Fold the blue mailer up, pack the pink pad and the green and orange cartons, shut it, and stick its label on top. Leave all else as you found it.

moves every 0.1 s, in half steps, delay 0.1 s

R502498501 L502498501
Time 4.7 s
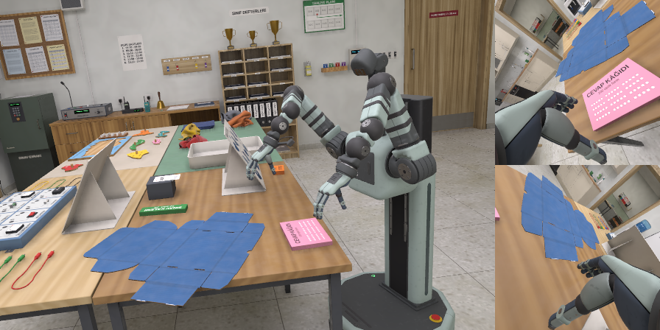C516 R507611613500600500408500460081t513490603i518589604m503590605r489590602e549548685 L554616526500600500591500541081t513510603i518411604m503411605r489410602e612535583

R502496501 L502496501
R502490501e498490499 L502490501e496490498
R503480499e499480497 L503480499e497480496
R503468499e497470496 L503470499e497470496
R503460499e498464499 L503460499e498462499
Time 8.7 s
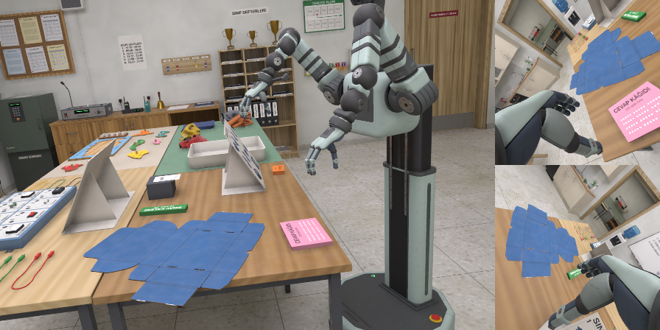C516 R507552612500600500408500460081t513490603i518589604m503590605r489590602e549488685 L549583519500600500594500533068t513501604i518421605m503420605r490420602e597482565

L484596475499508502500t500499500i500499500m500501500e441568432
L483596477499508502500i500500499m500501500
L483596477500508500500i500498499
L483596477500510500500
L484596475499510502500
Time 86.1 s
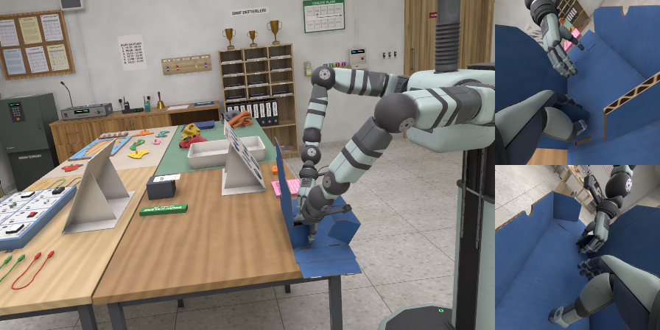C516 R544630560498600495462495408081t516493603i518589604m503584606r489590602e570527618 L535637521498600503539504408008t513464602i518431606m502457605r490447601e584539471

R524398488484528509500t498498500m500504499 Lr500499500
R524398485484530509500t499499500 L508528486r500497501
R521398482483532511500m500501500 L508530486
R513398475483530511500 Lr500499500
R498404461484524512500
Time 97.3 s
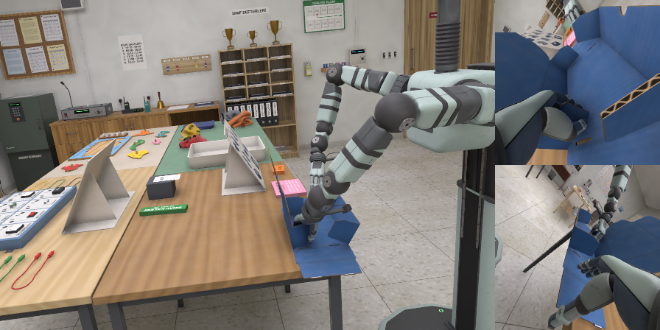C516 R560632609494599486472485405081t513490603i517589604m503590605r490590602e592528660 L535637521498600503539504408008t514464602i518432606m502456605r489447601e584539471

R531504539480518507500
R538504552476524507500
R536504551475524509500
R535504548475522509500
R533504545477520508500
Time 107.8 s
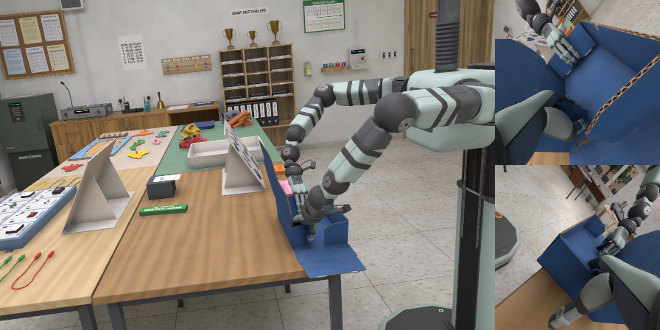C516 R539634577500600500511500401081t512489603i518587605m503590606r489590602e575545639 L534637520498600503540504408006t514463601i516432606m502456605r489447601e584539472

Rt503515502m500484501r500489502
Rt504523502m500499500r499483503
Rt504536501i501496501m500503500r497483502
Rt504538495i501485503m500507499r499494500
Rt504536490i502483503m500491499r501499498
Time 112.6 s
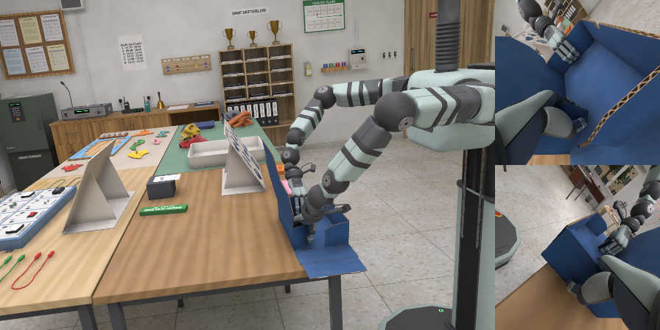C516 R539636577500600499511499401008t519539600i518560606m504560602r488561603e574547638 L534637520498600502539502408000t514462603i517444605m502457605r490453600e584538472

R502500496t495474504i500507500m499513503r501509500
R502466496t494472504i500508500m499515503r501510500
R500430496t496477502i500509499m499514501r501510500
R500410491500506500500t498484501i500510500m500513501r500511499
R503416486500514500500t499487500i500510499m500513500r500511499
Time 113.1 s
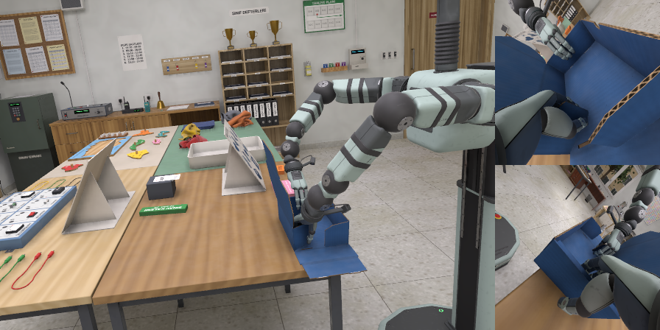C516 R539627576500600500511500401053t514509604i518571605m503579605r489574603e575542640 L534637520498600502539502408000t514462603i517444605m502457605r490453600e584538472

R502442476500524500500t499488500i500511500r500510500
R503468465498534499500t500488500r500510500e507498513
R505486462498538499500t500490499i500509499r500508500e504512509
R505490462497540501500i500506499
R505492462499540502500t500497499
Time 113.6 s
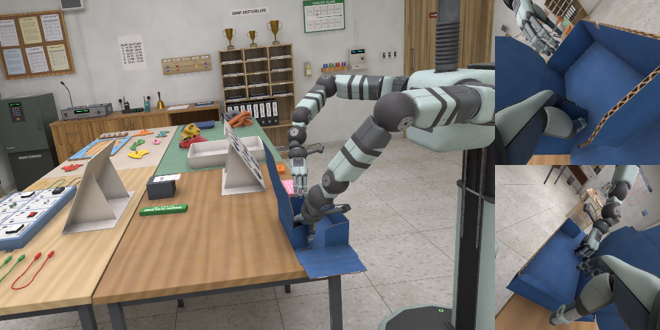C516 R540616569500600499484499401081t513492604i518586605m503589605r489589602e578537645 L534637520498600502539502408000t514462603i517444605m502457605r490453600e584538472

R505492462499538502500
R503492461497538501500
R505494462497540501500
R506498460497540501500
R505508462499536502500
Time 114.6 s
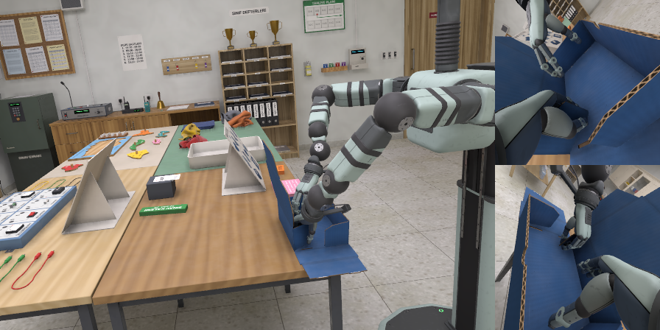C516 R542629554497600497433496426081t513490603i518589604m503589605r489590602e573546634 L534637520498600502539502408000t514462603i517444605m502457605r490453600e584538472

R502556501
R500530500
hold
hold
R502506501500500500500
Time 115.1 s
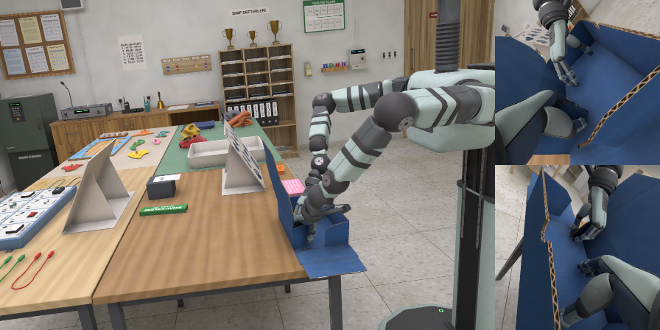C516 R542638554497600497433496426081t513489603i518589604m503589605r489590602e572553632 L534637520498600502539502408000t514462602i517444605m502457605r490453600e584538472

hold
R502510501
R500516500
R502520501t500502501
R502524501t500504501m500502501
R503526504
Rt501506501
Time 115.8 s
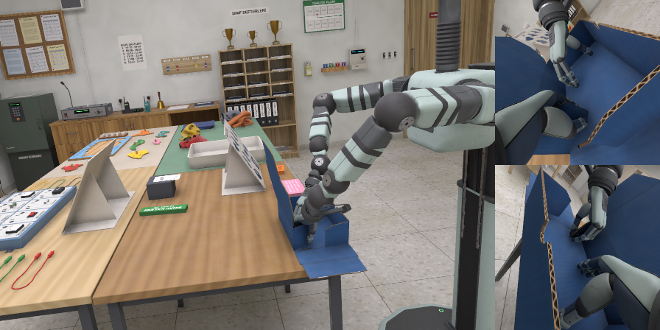C516 R541638553496600496433495426081t512486602i518589604m503587605r489590602e572553631 L534637520497600502539502408000t514462602i517444605m502457605r490453600e584538472

Rm500504501
R503528504t501507502m500504501
Rt501508502
Rt501509502m500504500
Rt501511503
Rm500505500
Rt501509502
hold
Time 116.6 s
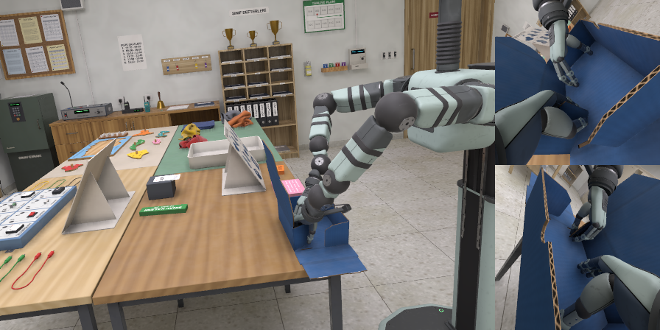C516 R542638553496600497433495426081t512488602i518589604m504589605r489590602e572553631 L534637520497600501540502408000t514462602i517444605m502457605r490453600e584539472

Rm500505500
Rt501508502m499505500 L512526490t501487494m501508498
R502526501t501507501 L512514490t500501500m500501500
Rt501506501m499505500 L512510490i500499500m501500500r500499500
L511510492m501500499
R501524503 Lt500500499i500498500r500498500
Rm500506500 Li500498500m500499500r500498500
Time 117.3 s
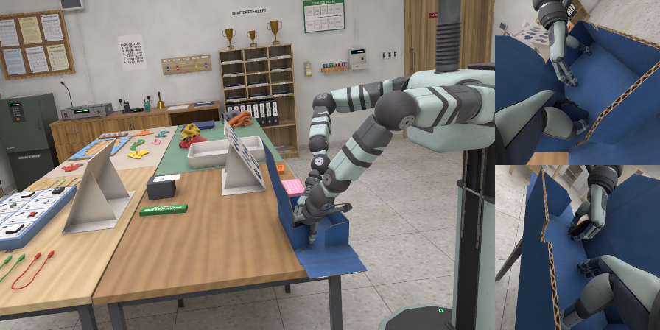C516 R541638553496600497433495426081t512487602i518589604m503589605r489590602e572553632 L536636519499600501540501408004t514465603i517443605m502455605r490452600e584538472

L505490496t500504500i500495500m500496500r500495500
L506456497t500512501i500491501m500489500r500490501
L504424497t499519501i500488501m500483500r500487502
R504524502 L505414496t499517501i500487500m501485500r500486501
L514426478502498501500t499514501i501488500m501486500r500487501
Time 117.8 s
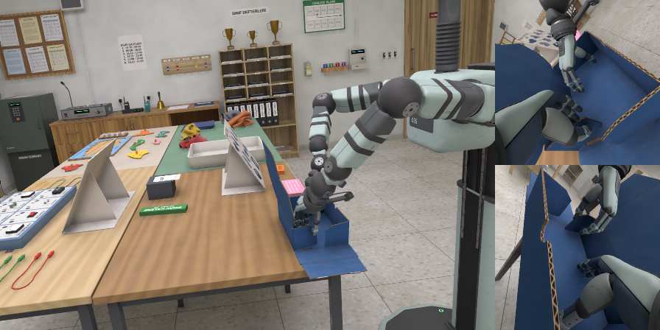C516 R541638553497600497433495426081t513487602i518589604m504591605r489590602e572553632 L537626519500600500540500408030t513479604i517433606m502442605r490441602e586530470

Rm499503500 L529448450505496503500t500511501i501488500m501489500r500487500
L542470425508494502500t500511500i500490500m500489500r500488500
Rm499502500 L547486412508492502500t500512500i500489499m500489500r500488500
L551494409508492502500t500512500i500492499m500488500r500488500e568496423
Rm500501500 L551494409507492504500t500512500i500495499m500488500r500489500
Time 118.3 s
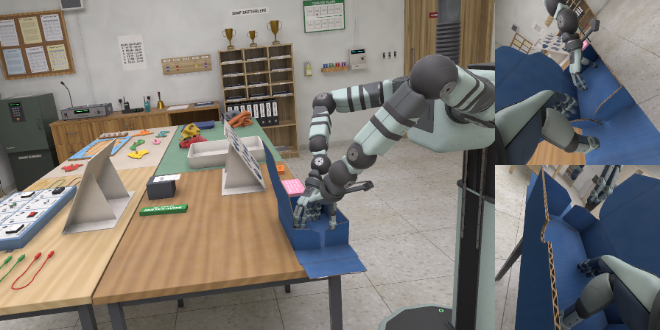C516 R541638553497600497433495426081t512487602i518589604m503592605r489590602e572553632 L547616503497600505545506411066t513497605i518414605m503424605r490421602e598519457

L551496409509492505500t500511499m500488500r500491500
L553502410509492505500i500499500r500494500
Rm500500501 L558516418512492507500t500504499
L561530428516490509500
L565546437519488510500
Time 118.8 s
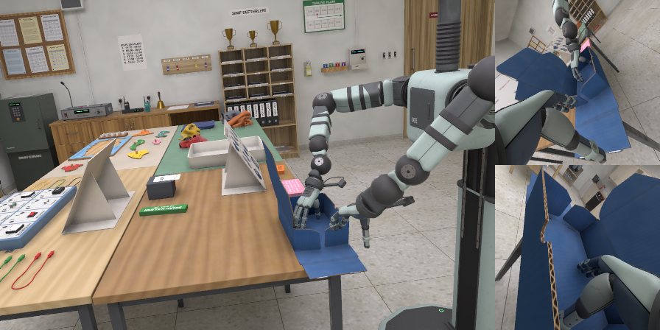C516 R541638553497600497433496426081t512487602i518589604m503591605r489590602e572553632 L561617480490598515550518415081t512510603i518412605m503410605r490410602e619522439

Rm500499501 L568558446520486513500
L568566453522486514500
L567568456524486515500
Rm501498501 L553554465518490512500
L527526480
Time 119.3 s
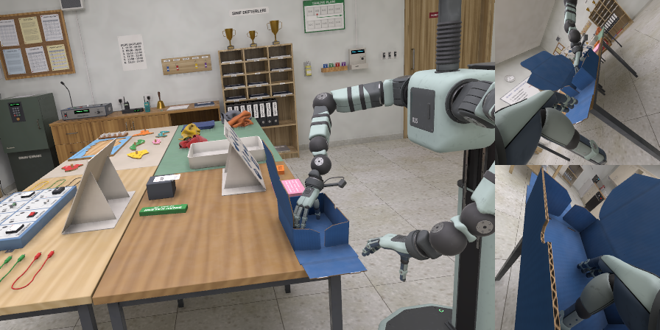C516 R541638553497600497433495426081t512487602i518589604m503591605r489590602e572553632 L579632467476592532556540428081t512510603i518412605m503410605r490410602e639540429

hold
L496500503
Rm501497501
hold
hold
hold
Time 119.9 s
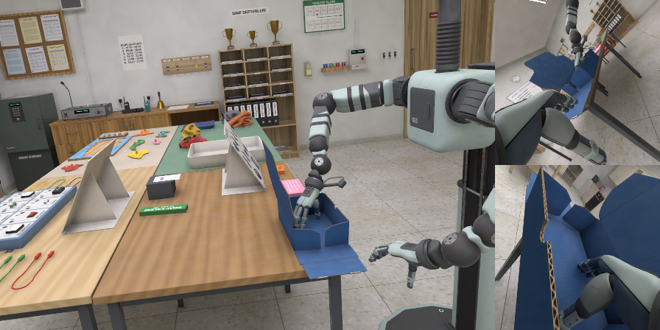C516 R541638553496600497433495426081t513486602i518589604m503591605r489590602e572553632 L580634465474591534556542429081t512510603i518412605m503410605r490410602e642544428

hold
Rm500496502
L499500502
hold
hold
hold
Rm501495501
hold
hold
R504524505t500508502
hold
Rt500509502m500495502
hold
hold
hold
Rm501494502
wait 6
Rm501493502
Rt501510502
hold
hold
hold
hold
Rt500510503
hold
Rm501492503
hold
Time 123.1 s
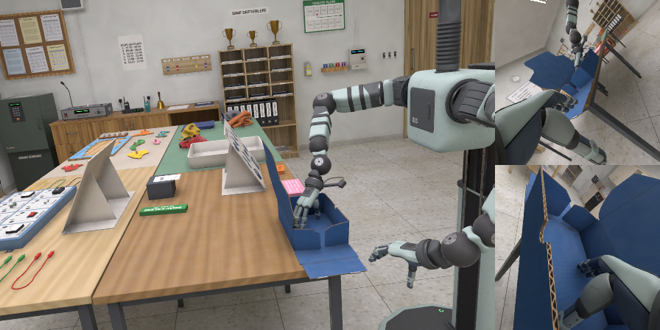C516 R541638553496600496433495426081t512485601i518589604m503590605r489590602e572553632 L580634465474591534556542429081t512510603i518412605m503410605r490410602e642544428

hold
R506526506m501494502
L500504504503496504500
Rm501494501 L503514511509490509500
Rt500510502 L507522513511486513500
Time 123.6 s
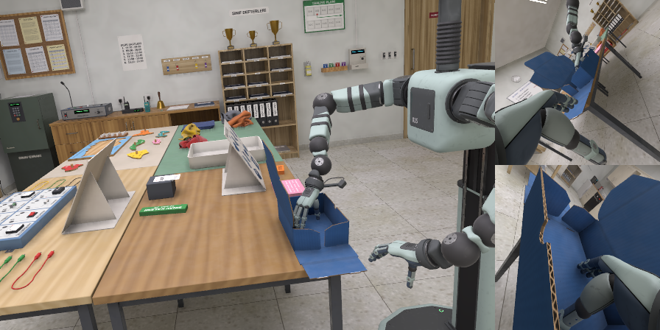C516 R541638553495600496433494426081t512486602i518589604m503589606r489590602e572553632 L580634466473590534556543430081t512510603i518412605m503410605r490410602e642545428

L507524513512484516500
L507524517515484519500
Rm501494501 L508528518516482517500
Rt500508502 L510530519517482518500
L511532522518480521500
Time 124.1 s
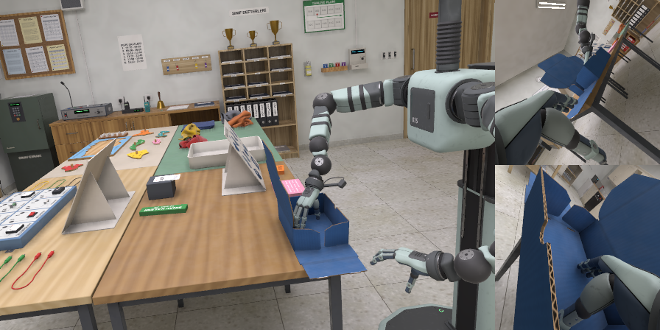C516 R541638553496600497433495426081t512486602i518589604m503590605r489590602e572553631 L581640470456581540557559443081t512510603i518412605m503410605r490410602e638557430

Rt500508501 L513534523518480521500
L512532524516480520500e517594536
L509532525516482520500e544588537
L505542528513484518500e558592545
L501556532512486516500e556602564
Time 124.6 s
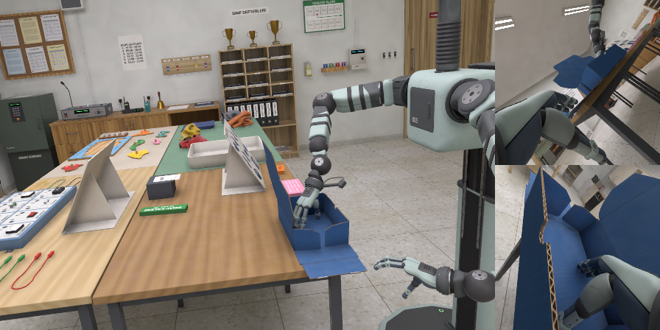C516 R541638553496600497433495426081t512486601i518589604m503590605r489590602e572553631 L583648476436564542552577463081t512510603i518412605m503410605r490410602e639581438

L485554533508488511500e540584565
Rm501493502 L462538532504492505500e516552547
Rt501509502 L446516528e494520520
L447498524e482498499
Rt501509503 L460474511497506494500e478462465
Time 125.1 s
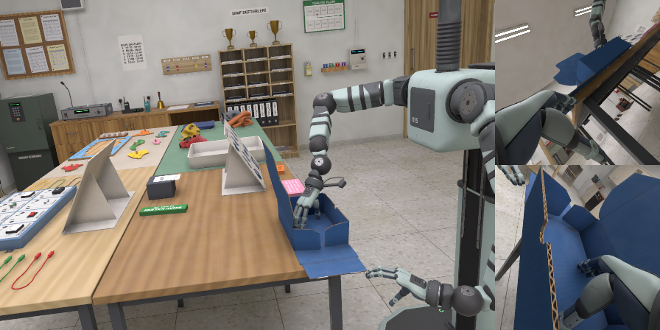C516 R541638553496600497433495426081t512486601i518589604m503590605r489590602e572553631 L578658483427555541548583473081t512510603i518412605m503410605r490410602e646598451

Rt501510503 L478450499491516486500e477420433
L488438493487522482500e477396424
L489442494485526481500
Rt501512503 L486446497485530481500
Rm501494503 L482450499485532481500
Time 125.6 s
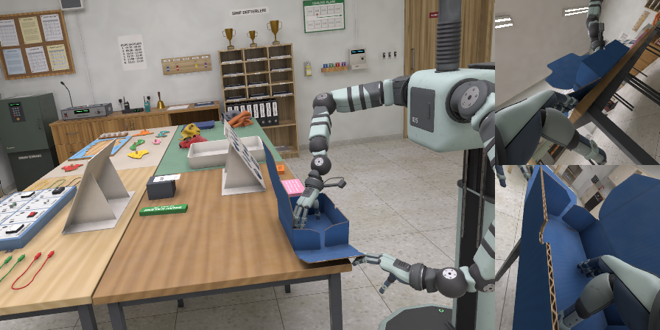C516 R541638553496600497433495426081t512486601i518589604m503589605r489590602e572553631 L571647484440566545553575460081t512510603i518412605m504411606r490410602e641579437

L478456502484532483500
L477460506483534484500
Rt500510502m502493502 L476464507481534485500m500499499
L473464508481532485500
Rt500509502m502493501 L479472505486524488500
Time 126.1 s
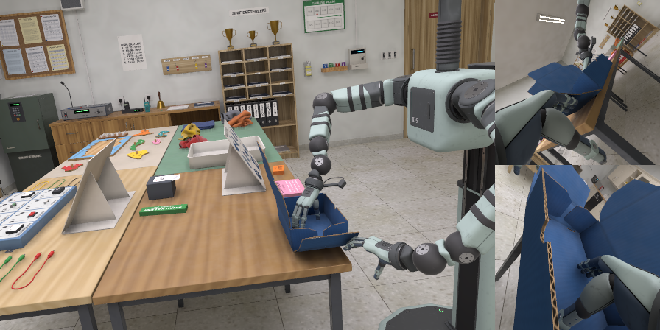C516 R541638553496600496433495426081t513487602i518589604m503590606r489590602e572553631 L567636484464580547547560435081t512510603i518412605m503411606r490410602e638562431

L489486503
hold
Lm500498500
Rt499509502
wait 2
Rm502493501
L498500504
hold
Rt499508502 Lm500500499
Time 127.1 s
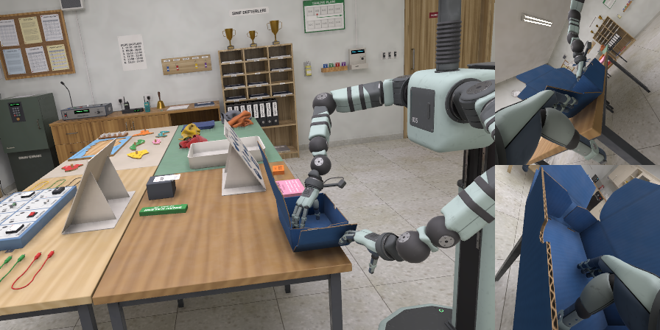C516 R541638553496600497433495426081t513486602i518589604m503590605r489590602e572553631 L564633485473585546543553427081t513510603i518412605m503409605r490410602e636558431

hold
Rt499508501
Rm503493502
Lm500500501
Rt498509502
Rt498508502
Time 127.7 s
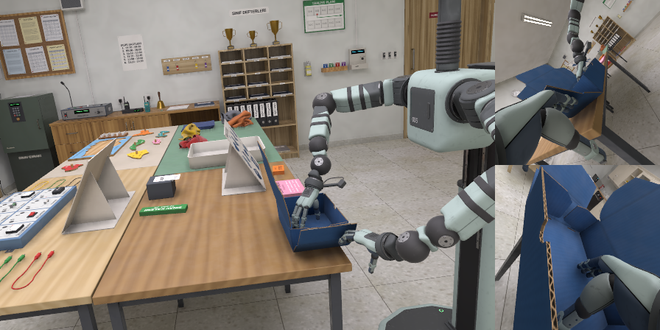C516 R541638553496600497433495426081t513487601i518589604m503590605r489590602e572553631 L564633485473585546543553427081t513510603i518412605m503410605r490410602e636558431

hold
Rt498509502
hold
Rt498510502m502493502
hold
Rt498510502 Lm500499499
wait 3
Rt498511502 Lm501499500
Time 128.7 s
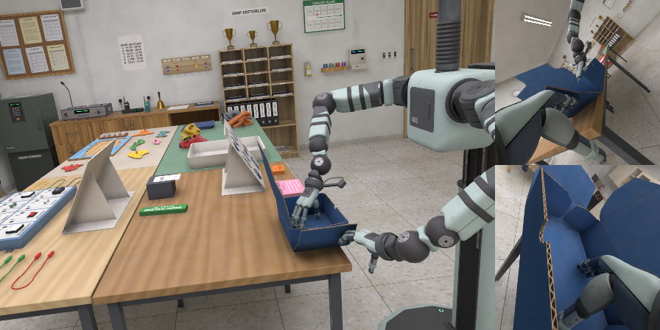C516 R541638553496600497433495426081t513486602i518589604m503590605r489590602e572553631 L564633485473585546543553427081t513510603i518412605m503410605r490410602e636558431

Rt498511503
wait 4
Rt498512502m502493502
Rt497511502
hold
hold
Rt497509501
Lm500499500
Rt497508501m503492502
hold
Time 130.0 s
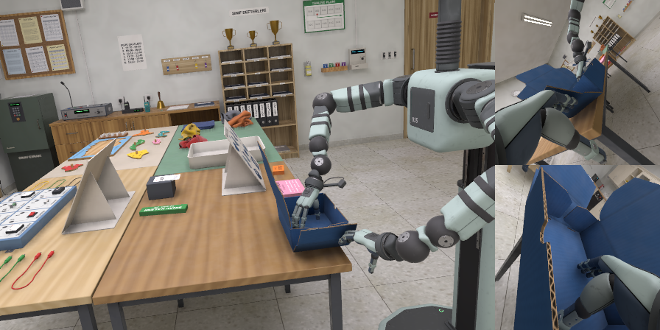C516 R541638553496600497433495426081t512487602i518589604m503590605r489590602e572553631 L564633485473585546543553427081t513510603i518412605m504410605r490410602e636558431

hold
Lm500501500
L494496503496504498500
Rt497509502 L479484509488516496500
L465472515481528492500
Rm503492502 L458466519478532490500
L459464521476532489500
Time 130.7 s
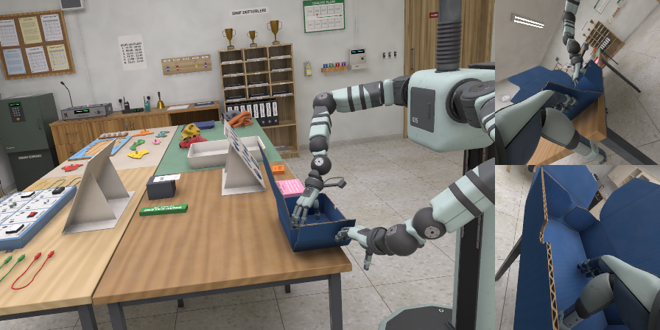C516 R541638553496600497432495426081t512486602i518589604m503590605r489590602e572553631 L561630486480588542537547420081t513510603i518412605m504411605r490410602e631556432

L458460527475530491500m499498499
L458454536472528492500
L462446545472522494500m499497499
L465442552472516494500m500497499e438454535
L471444562473510495500e444460536
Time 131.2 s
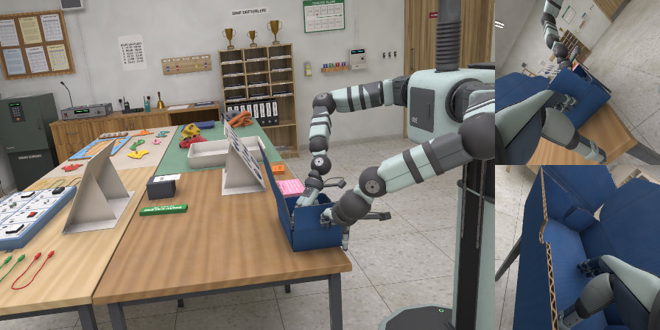C516 R541638553496600496432495426081t512486602i518589604m503589605r489590602e572553631 L551619494495597525518525405081t512510603i518412605m503412605r490410602e613546438

Rt497510502 L477454572473506495500m500497500e444462540
L484478576477502497500m500497500e448474547
L488508573482502499500e451494544
L493542555488500498500i500497499
Rm502492501 L495564534492500498500m500494499
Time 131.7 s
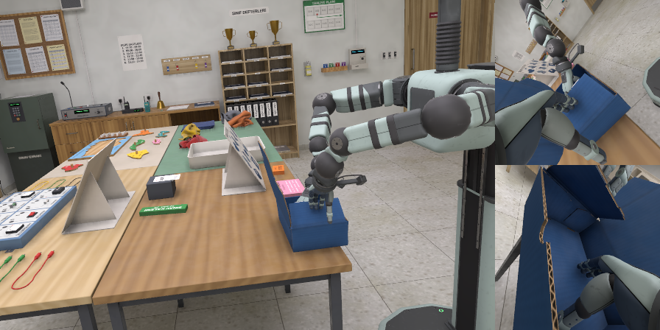C516 R541638553496600497432495427081t512487602i518589604m504590605r489590602e572553631 L546611510499600503513503401081t512510603i518412605m503413605r490410602e600539449

L500570509
L503562490
L503556477
L505550469m500501501
L512542465i500502501
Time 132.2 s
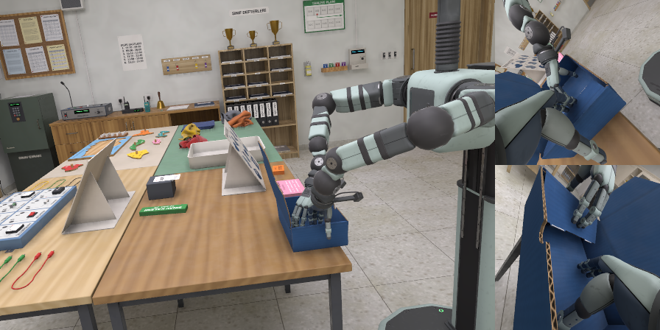C516 R541638553496600497432495426081t512487602i518589604m503590605r489590602e572553631 L546626512500600500513500401081t512510603i518409604m503407604r490409602e596545453

L515532467m500502501
Rt497509502 L511518479i500503501m501503500
Rm502492502 L504508493r500502500
L500508504498502499500i501505502m500503500
L494510515498504499500
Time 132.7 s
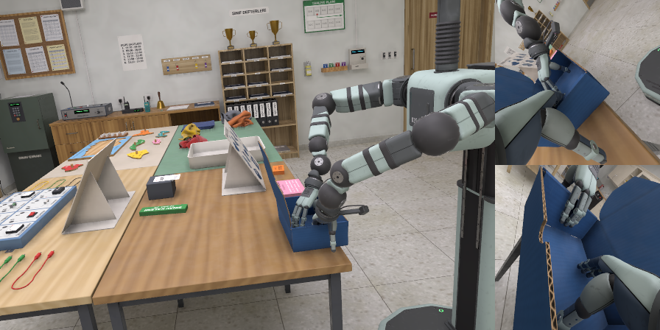C516 R541638553497600497432495426081t513487602i518589604m504590605r489590602e572553631 L548632508500600500513500401081t513510603i517409603m503408605r490409602e597548451

L490508522500506500500i501504502m500503501
L489504524
L494502515500502500500
R508526506 Lm500499500r500499500
Li500501500m500499500
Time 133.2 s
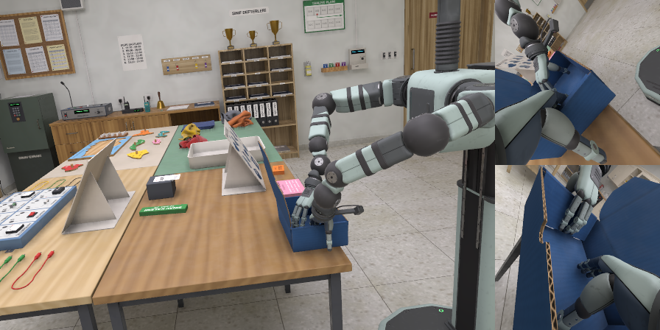C516 R541638553496600497432495426081t512486602i518589604m503590605r489590602e572553631 L546633512500600500510500401081t513510603i518413605m504411606r490411602e594549455

hold
Li499500500
Rt497508501
L499500497
hold
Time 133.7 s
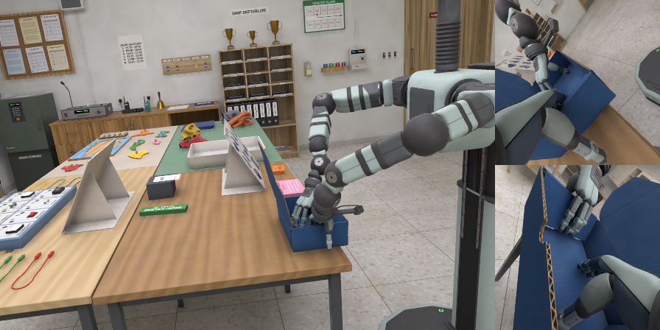C516 R541638553496600497432495426081t512487602i518589604m503590605r489590602e572553631 L546633512500600500510500401081t512510603i518411604m504410605r490410602e594549455

Li500501500
Rm502491502
hold
Lm500501500
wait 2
Li500502500m500502500
Rt496508502 Li500503501
Li500504501
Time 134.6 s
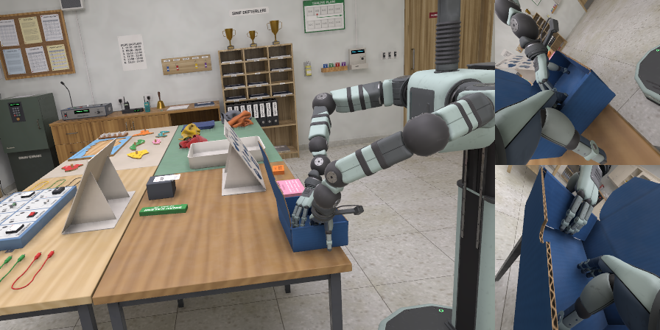C516 R541638553496600497433495426081t513487602i518589604m503590605r489590602e572553631 L546633512500600500510500401081t512510603i518411604m504410605r490410602e594549455

Rt496509502 Lt502491501i500503502m500499500r500507501
Rm502491502 Lt503482502i500502501r500516503
Lt504471502i500501501m500510500r498517503
L500502500t504464499i500502501m500517501r500497499
Lt504463493i500504501m499516501r500496498
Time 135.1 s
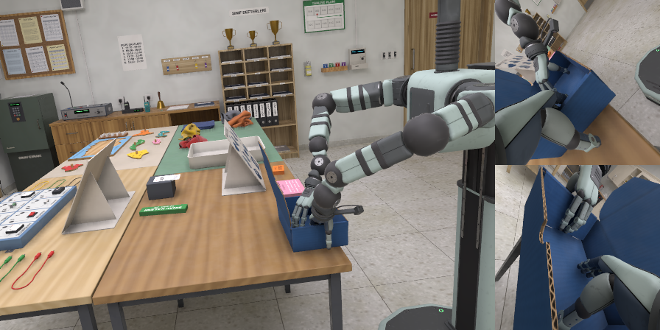C516 R541638553496600496432495426081t512487602i518589604m503590605r489590602e572553631 L546633512500600500510500401063t516489606i518413605m504415605r489421604e594549455

Lt504465489i500515503m499517499r501505499
Lt504473488i502517503m500517498r500517501
Lt504473484i502517501m500516497r498517501
Lt503471479i502517500m500516497r498517499
Lt503470477i502518500r498517498
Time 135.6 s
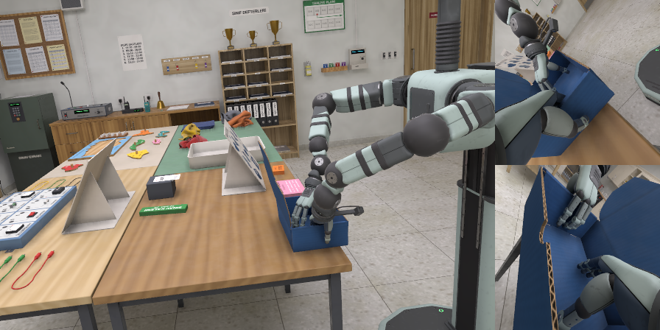C516 R541638553496600497432495426081t512486602i518589604m503590605r489590602e572553631 L546634511500600500510500400022t519461601i519426608m503427606r488428604e594549455

Li502518499r498517498
Li502518499m500510498r499516497
Rt497509502 Li499517497r501516496
Lt503476480i497516496m500508497r503515495
Rm502492502 Li496516497m501509497r504514495
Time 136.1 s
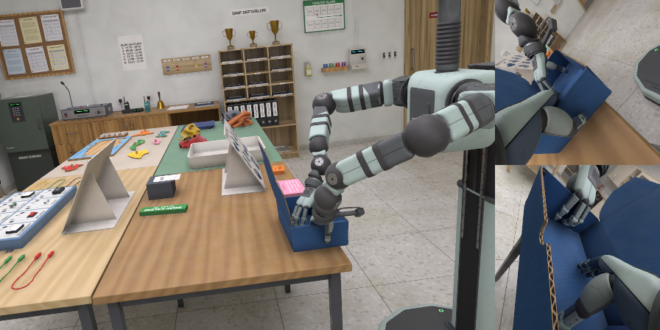C516 R541638553496600497432495426081t512486602i518589604m503589605r489590602e572553631 L546634510500600500510500400004t519456599i523440608m502439604r485440603e594549455

L497490510
L498486508m501508497
Rt498509502m502493502 L498484508m501509496
Lm500510496
L495486509m500511495
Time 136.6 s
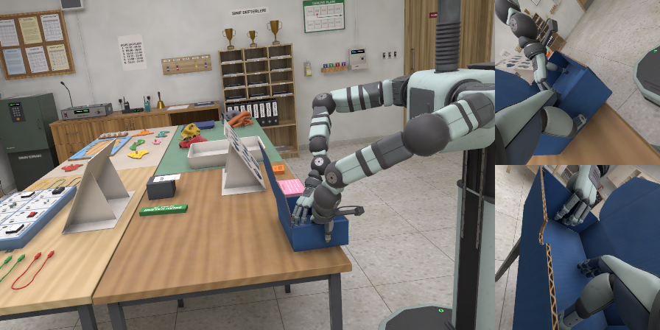C516 R541638553496600496433494426081t512486602i518589604m503589605r489590602e572553632 L547633511501600500509500400004t519457600i522441608m503441603r486442602e594549455

Rt498508501
Lr502511496
Rm502494501
hold
R508526506t499509502
L496494507
Rm502493502 L496498507
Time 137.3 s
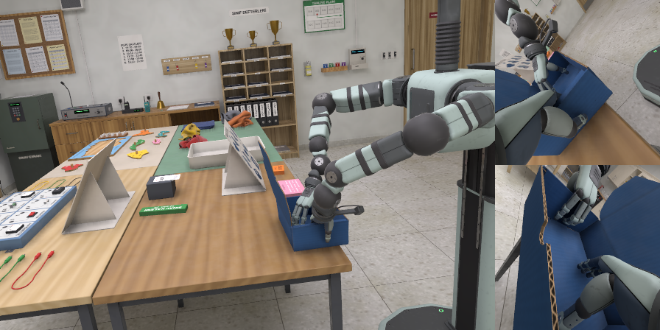C516 R541638553496600497433495426081t512486601i518589604m504590605r489590602e572553632 L547633511501600500509499400004t519458600i522442608m502442603r486442602e594548455

Rt499510503 L496504507
L496506507
L496510507
Rt500510502m501494502 L496516507
R506526506 L497520505
